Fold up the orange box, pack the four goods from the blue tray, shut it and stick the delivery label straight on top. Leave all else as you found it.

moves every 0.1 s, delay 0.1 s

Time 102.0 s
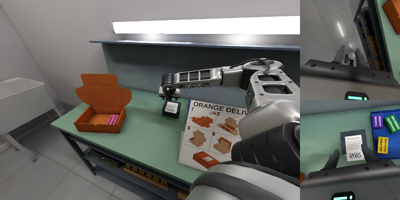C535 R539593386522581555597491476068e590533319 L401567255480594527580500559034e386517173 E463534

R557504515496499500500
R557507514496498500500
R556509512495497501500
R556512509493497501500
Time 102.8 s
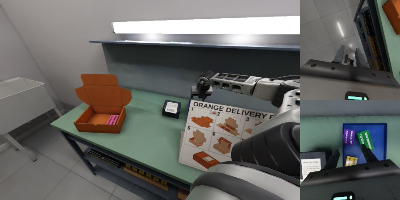C535 R589603395514591540599491486068e603539306 L401567255480594527580500559034e386517173 E463534

R542521496491495501500
R521510498
R505502500499499500500
R499499500
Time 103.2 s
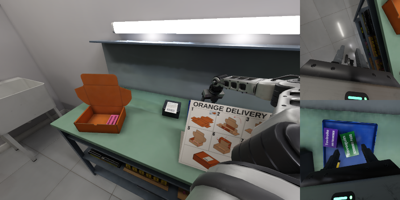C535 R603610394511594531599491492068e602539307 L401566255480594527580500559034e385517173 E463534

hold
R500505502500500500504
R501516505
R502525507
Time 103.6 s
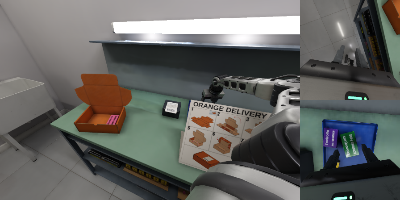C534 R603611394510595531599492492072e600538309 L401566255480594527580500559034e386517173 E463534

R502527504500500499500
R500525501
R500523500
R500517500
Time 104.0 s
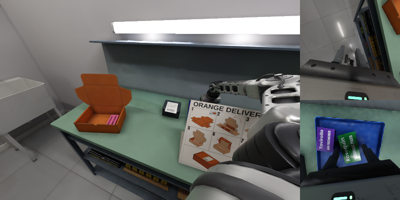C535 R604622396511595530599491492072e596539314 L401566255480594527580500559034e386516173 E463534

R500508499
hold
hold
R500500501500500500497
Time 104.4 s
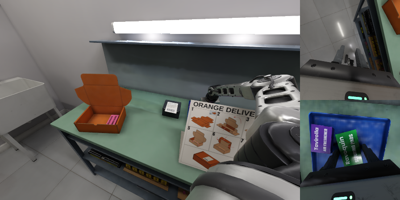C534 R604626396511595531599491492072e595540315 L401566255480594527580500559034e386517173 E463534

R500500501
hold
R499499500500500500497
hold
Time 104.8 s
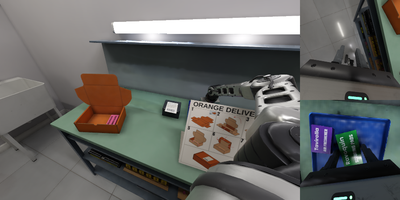C535 R604626396511595531599491492066e594540315 L401567255480594527580500559034e386516173 E463534

R500500500500500500497
hold
R500500500500500500497
R500500500
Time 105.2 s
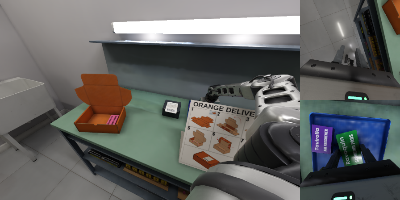C535 R604626396511595531599491492060e594540315 L401567255480594527580500559034e386517173 E463534

R500500500500500500497
hold
R500500500500500500497
hold
hold
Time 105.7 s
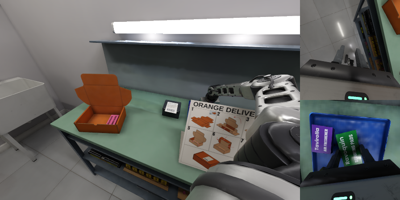C535 R604626396511595531599491492058e594540315 L401567255480594527580500559034e386517173 E463534

R500494500
R500480500
R500469499
R500466499
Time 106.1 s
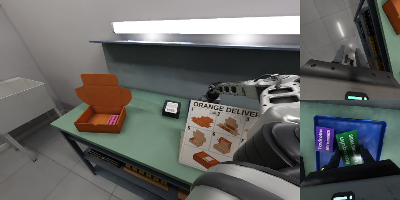C535 R604618396511595531599491492058e598539312 L401567255480594527580500559034e386517173 E463534

R500473500
R500486500
hold
hold
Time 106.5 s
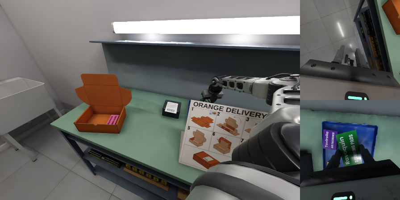C535 R604611395511595531599491492058e600538309 L401566255480594527580500559034e386516173 E463534

hold
hold
R477492497
R454483494499500501500
R444479492
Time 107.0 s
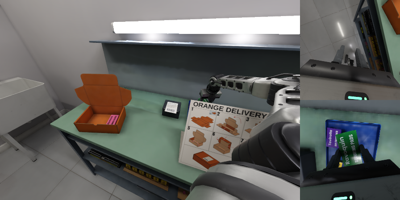C535 R594607394511595530599491492058e601538309 L401566255480594527580500559034e385516173 E463534

R445481490500500500500
R445484489
R444485488
R444487487
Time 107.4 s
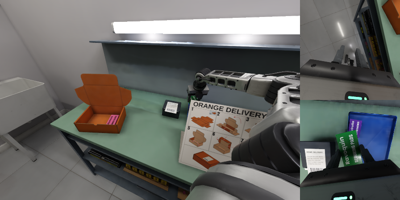C535 R572601390511595530599491492058e600537310 L401566255480594527580500559034e385516173 E463534

R445488486500500501500
R445490485
R445491484
R444492483
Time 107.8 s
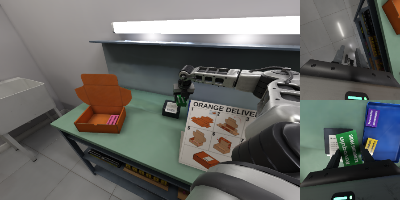C535 R545595383510595531599492492058e592535318 L401566255480594527580500559034e386516173 E463534

R444493483e473491520
R445494483e470488520
R445494483
R444496483
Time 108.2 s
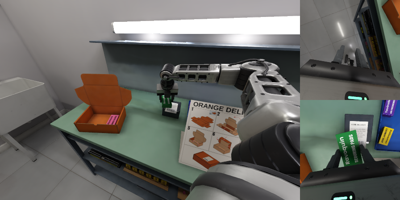C535 R520592375510595531599492492058e579531327 L401567255480594527580500559034e386516173 E463534

R443498484
R444499486499500501500
R443500487
R443502489
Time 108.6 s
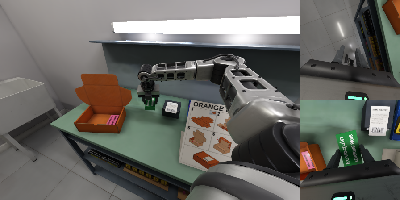C535 R495592369510595530599492492058e559529334 L401566255480594527580500559034e386516173 E463534

R443504491e446498506
R442506493e444500502
R442507495e445503497
R443510497
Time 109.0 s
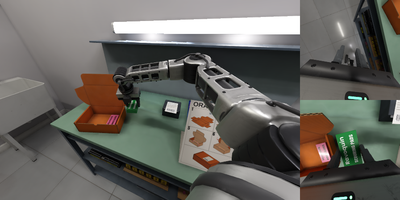C534 R469594366510595530599492492058e534530335 L401567255480594527580500559034e386516173 E463534

R444511499501500501500
R447512501
R451514503
R460521504
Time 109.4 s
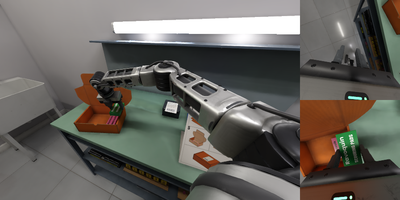C535 R446599366510595530599493492058e508535327 L401566255480594527580500559034e386516173 E463534

R470530504
R483537504
R494540502
R500533502
